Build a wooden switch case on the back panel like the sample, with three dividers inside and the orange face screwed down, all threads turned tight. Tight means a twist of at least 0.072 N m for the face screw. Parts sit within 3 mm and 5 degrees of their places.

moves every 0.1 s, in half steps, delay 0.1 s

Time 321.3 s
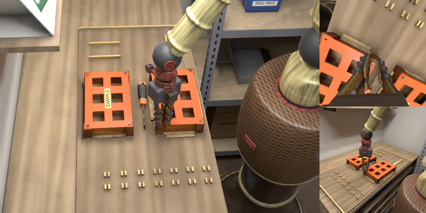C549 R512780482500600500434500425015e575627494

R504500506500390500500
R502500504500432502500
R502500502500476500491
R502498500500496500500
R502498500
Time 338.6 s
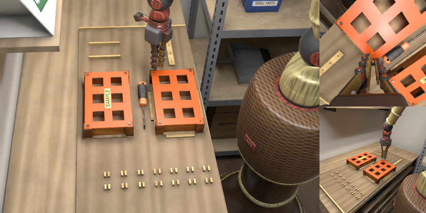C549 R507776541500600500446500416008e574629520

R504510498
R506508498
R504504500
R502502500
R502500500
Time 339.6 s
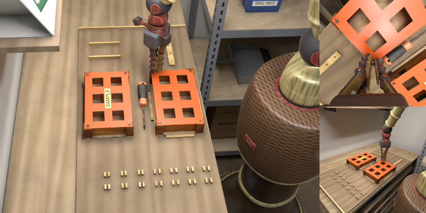C549 R506779541499600500446500416008e572630521

R506494498
R504496498
hold
R504498496
hold
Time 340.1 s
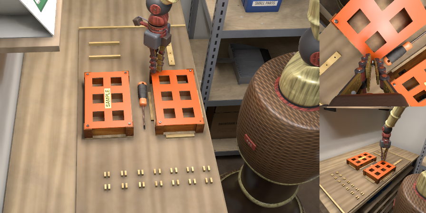C549 R506779540500600500446500416008e572630520

R504496498
R504496502
hold
R502496502
R500496502
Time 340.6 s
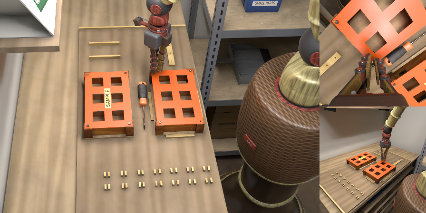C549 R507779541500600500446500416008e572630521

R500496500
R500496498
R500498496
R502498496
R504496496
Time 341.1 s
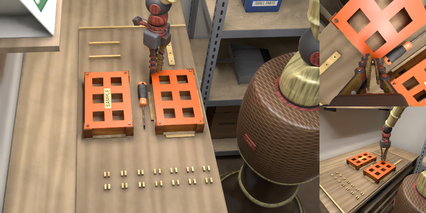C549 R506779540500600500446500416008e572630521

R506496496
R506496498
R504498500
R502498502
hold
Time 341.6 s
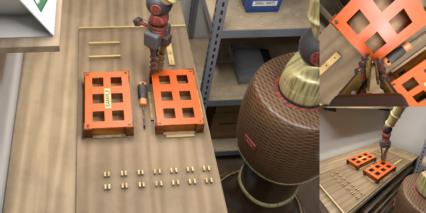C549 R507779540500600500446500416008e572630521

hold
hold
R504482500
R504468500
R502462498500498500500
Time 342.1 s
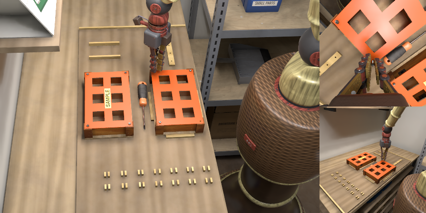C549 R506776541499600500446500416008e574628520

R504468498
R502478500
hold
hold
hold
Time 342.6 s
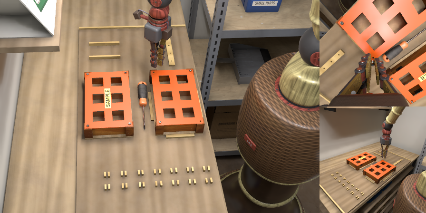C549 R507772540500600500447500415008e576626519

R502512498
R500524498
R500524500500502500500
R500516500
R504510500
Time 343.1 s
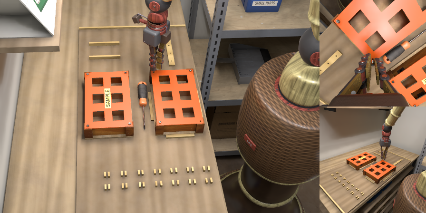C549 R506777541500600500446500416008e573629520

R504506498
R504502498
R504502498
R502502500
R502502500
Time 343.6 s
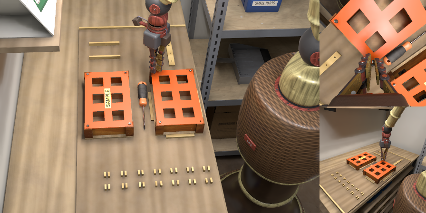C549 R506779540500600500446500416008e572630521

hold
hold
hold
R506500498
R508502497
R506502496
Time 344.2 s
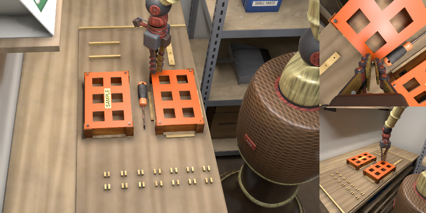C549 R506780540500600500446500416008e572630521

R504502498500508500500
R502502496500550500500
R502502494500594500500
R500500494500614500500
R500500494500618500500
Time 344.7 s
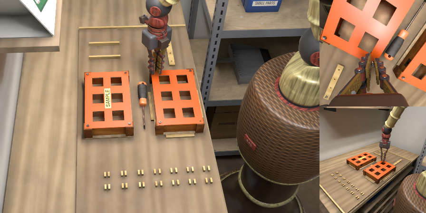C549 R506780540499600501409500459008e571630520

R498500496500618500500
R498498498498618500500
R498496500498618500500
R498496502500618500500
R498498502500616500500
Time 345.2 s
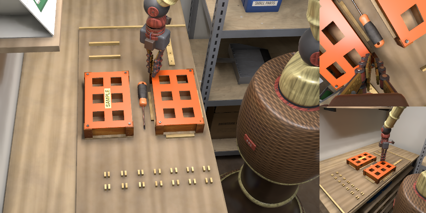C549 R505781540500600500423500564008e570631521

R500498502500616500500
R500496504500618500500
R502496504500618500500
R504496504500618500500
R504496504500618500500
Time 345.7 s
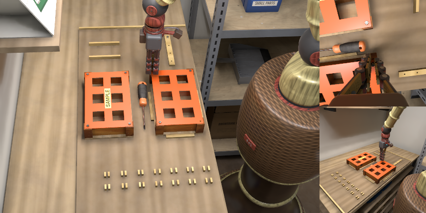C549 R504781541500600500534500594008e570632521

R506496504500618500500
R506498504500618500500
R508498503500618500500
R508496503500618500500
R508496501502618502500
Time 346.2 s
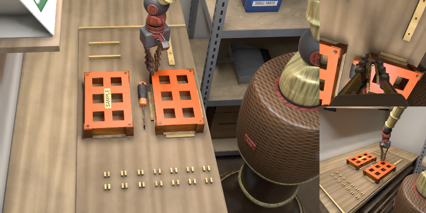C549 R505781542500600499599500511008e570631522

R508496499502616500500
R508496497500616500500
R508498499500618500500
R508498497500618502500
R506496494500618502500
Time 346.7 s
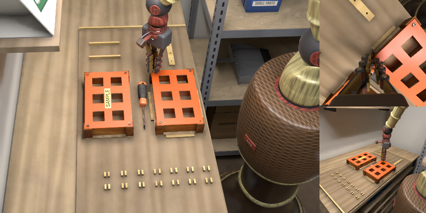C549 R507781542499600500564501423008e571631522

R504496494500618500500
R504496494500610500500
R502496496500568500500
R502496498500524500500
hold
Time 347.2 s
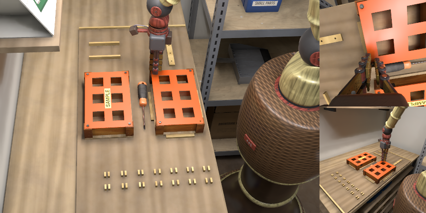C549 R507781541500600500493500400008e571631521

hold
R504496500500498500507
hold
hold
hold
hold
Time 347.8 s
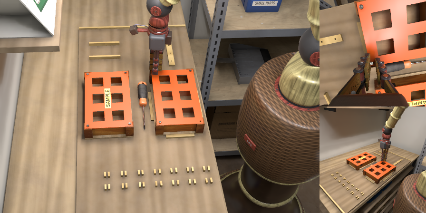C549 R507781541500600500494500400015e572631521

hold
R502496498500492502500
R502496500500452502500
R502496504500408500500
R500496506500386500500
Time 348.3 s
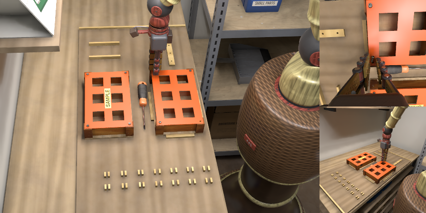C549 R507781541499600500530500404015e572631521

R500496506500382500500
R500496504500382500500
R498496502500382500500
R496496500500382500500
R496496498500382500500
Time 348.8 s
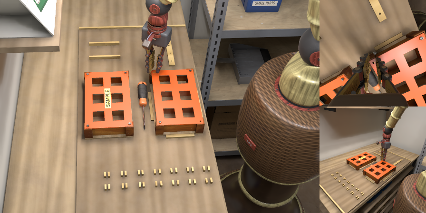C549 R506781543499600500599501484015e571631522

R496496498500382500500
R496498498500382500500
R498498496500382500500
R498496494500382500500
R500496494500382502500
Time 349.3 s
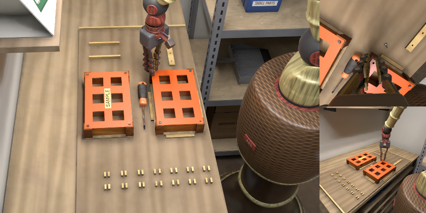C549 R504781542500600500558500582015e570632522

R502496494500382502500
R503496492500382500500
R503496492500382500500
R504496494500382500500
R506496494500382500500
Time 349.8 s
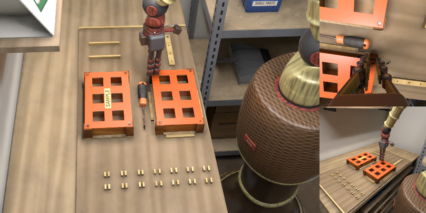C549 R504781540500600500452500588015e570631521

R508496495500382500500
R508498495500382500500
R508498497500382500500
R508496499500382500500
R508496501500382502500
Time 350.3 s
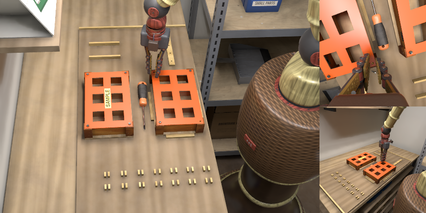C549 R506781539500600500400500495015e571631520

R510496503500382502500
R510498505500382500500
R508498505500390500491
R504498502500432500500
R502496500500476500500
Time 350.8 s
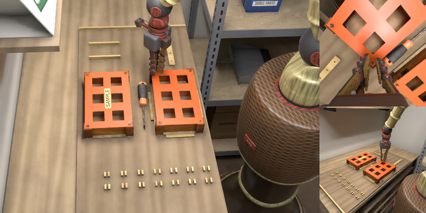C549 R507781540500600500446500416015e571631521

hold
R504496498
hold
R502496498500508500500
R500496498500550500500
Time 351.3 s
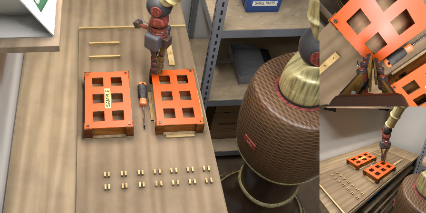C549 R507781540500600500446500416002e571631521

R498496496500594500500
R498496496500614500500
R498496496500616500500
R496498498500618500500
R496498498500618500500
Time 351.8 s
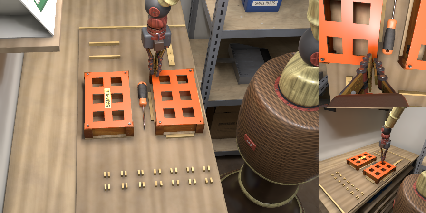C549 R505781539500600500400500501002e571631521

R496496500500618500500
R498496502502618500500
R498496504500618500500
R498498504500618500500
R500498506500618500500
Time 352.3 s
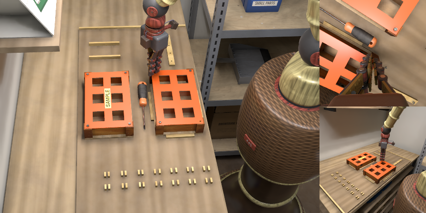C549 R504781540500600500457500590002e570632521

R502498506500618500500
R504496506500618500500
R506496504500618500500
R506496504500618500500
R506496504500618500500
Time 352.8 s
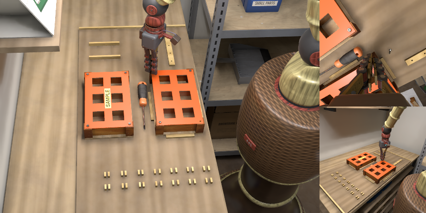C549 R504781542500600499562501579002e570632522

R508496505500618500500
R508496503502618500500
R508496501502618500500
R508498499500618500500
R510498499500618500500
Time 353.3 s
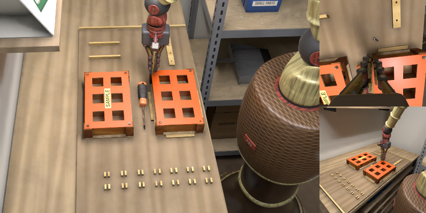C549 R506781542500600500598500479002e571631522

R510496497500618500500
R508496495500618502500
R506498494500618502500
R506496494500618500500
R504496494500610500500
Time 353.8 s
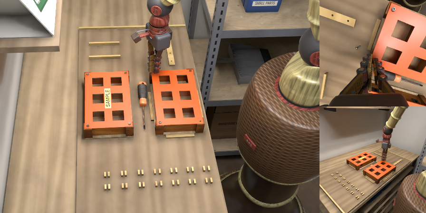C549 R507781541499600500514500401002e572631521

R502496496500568500500
R502496498500524500500
hold
hold
R502490498500500500517
R502482498
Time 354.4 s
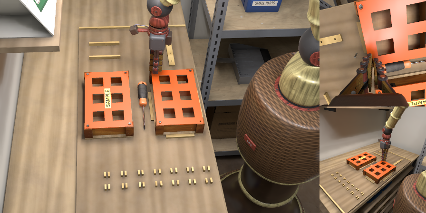C549 R507780541500600500494500400002e572630521

hold
R504492500
hold
hold
hold
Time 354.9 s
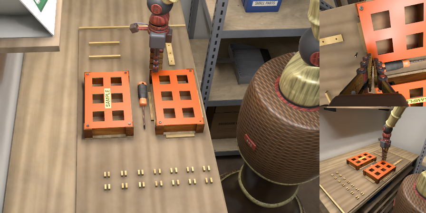C549 R507779541500600500494500400002e573630521

hold
hold
hold
hold
hold
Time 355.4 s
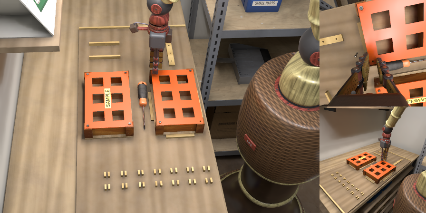C549 R507779541500600500494500400019e573630521

R502490498500480500500
R502482498500456500500
R504484498500428500500
R504490498500404500500
R502494500500394500500
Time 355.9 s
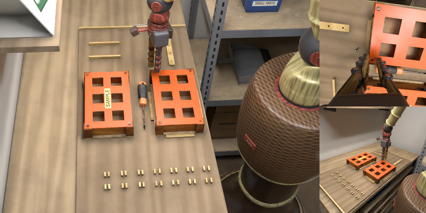C549 R507776541500600500553500415019e574628520

R502496500498392500500
R502496498498390500500
R502496498500390500500
R504496498500390500500
R504496498500390500500
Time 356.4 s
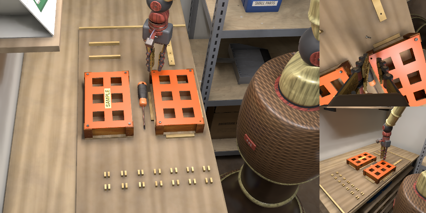C549 R507776541500600500600500492019e574628520

R502496500498390500500
R502496500498390500500
R502496500500390500500
R504496498500390500500
R504496496500390500500
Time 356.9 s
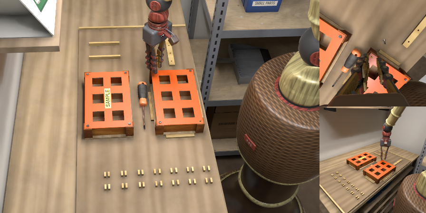C549 R507776541501600500558500582019e574629520

R502496498500390500500
R502494500500390500500
R502494500498390500500
R502496498498390500500
R502496498500390500500
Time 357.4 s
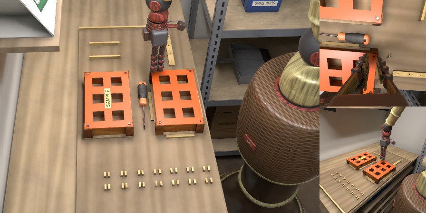C549 R507776540501600500459501591019e574628520

R502496498500390502500
R502496498500390502500
R504496498500390500500
R504494498500390500500
R502496500500390500500
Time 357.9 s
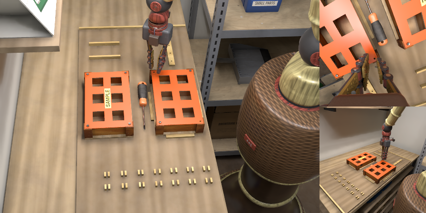C549 R507775540500600501400500500019e574628520

R502496500500392500500
R502496498500392500500
R502494498500396500500
R502494498500414500500
R502496498498438500500
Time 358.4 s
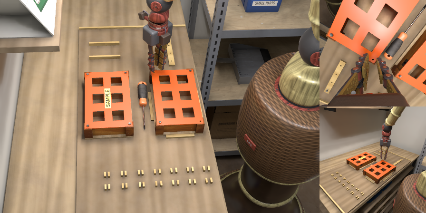C549 R507775540500600501434501425019e574628519

R504496498498466500500
hold
R502496500
hold
R502496500500504500497
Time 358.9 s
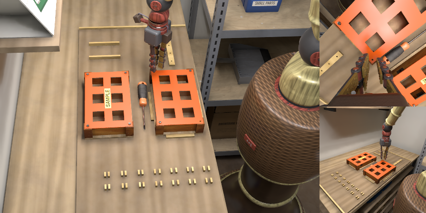C549 R507775540500600500446500416019e574628520

R502494504502524500500
R501490508502548500500
R503488512500570502500
R503486514500586502500
R501486516500592500500
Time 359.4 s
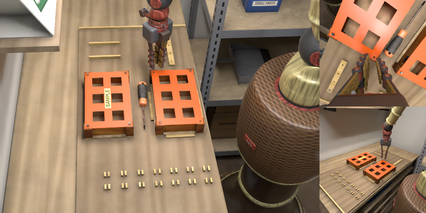C549 R507773543500600500408500460016e575627521

R499486514500592500500
R501488514500592498500
R503490516500592498500
R501492520502594500500
R501494518502594500500
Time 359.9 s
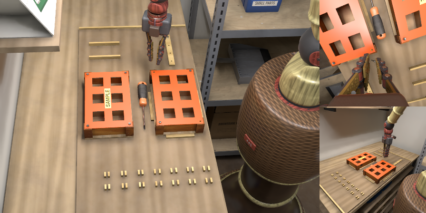C549 R506771547501600500407500537016e575627522

R501500516500592500500
R501506516500592500500
R501512518500592500500
R501516518500594500500
R503524516502594500500
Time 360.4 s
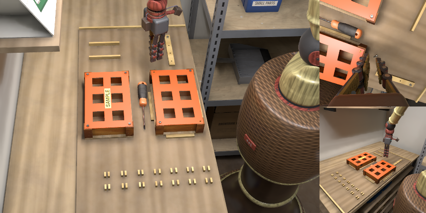C549 R506774552501600499470501595016e573629526

R501530516502592500500
R501534516502590502500
R501534514500586502500
R501532510500564500500
R502528506500538500500
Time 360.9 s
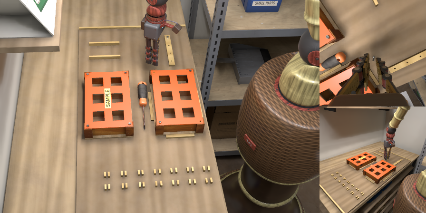C549 R505784557500600499546501589016e568635530

R504516502
R504502500502504502500
R504496498
hold
R502498498
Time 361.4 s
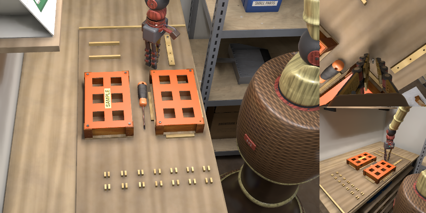C549 R505787557500600500552500585016e567636530

R502510500
R502522500500502500500
R502526500
R502526500500502500500
R502520498
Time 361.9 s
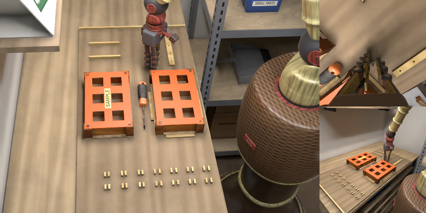C549 R505793557500600500553500585016e564640532

R504516498
hold
R504500500
R502500500500500500484
hold
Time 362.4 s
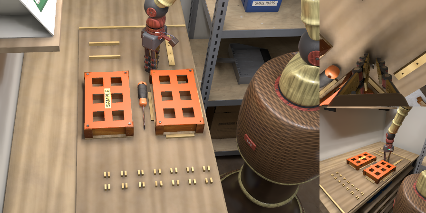C549 R505795557500600500554500584016e563641532

hold
hold
hold
hold
hold
hold
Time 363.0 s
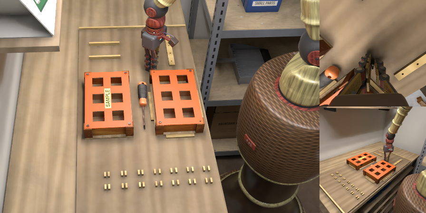C549 R505795557500600500554500584008e563641532

R504498498
hold
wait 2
R504476498
R504452498
R501434490500502502500
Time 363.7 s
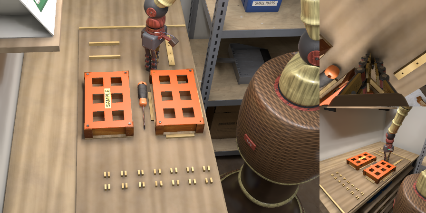C549 R505792557500600500554500584008e565638531

R502434474500506500500
R498446444500514500500
R496462414500520498500
R493470395500524500500
R493470391498524500500
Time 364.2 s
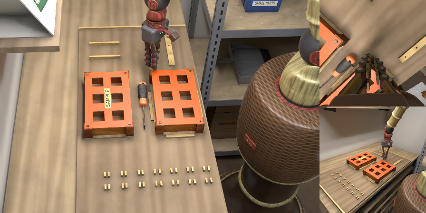C549 R504779542500600501563500577008e571630520

R495472389498524500500
R497476390498526500500
R495484389498526500500
R493488387496526502500
R493492387496526502500
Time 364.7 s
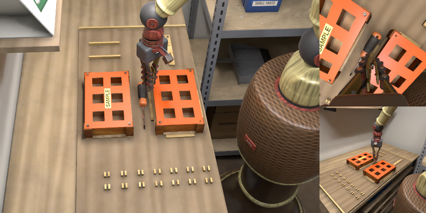C549 R502773512500600501580500560008e573627506

R493496387498528500500
R493500385498528500500
R493504385498526502500
R493510387498526502500
R493516389498526500500
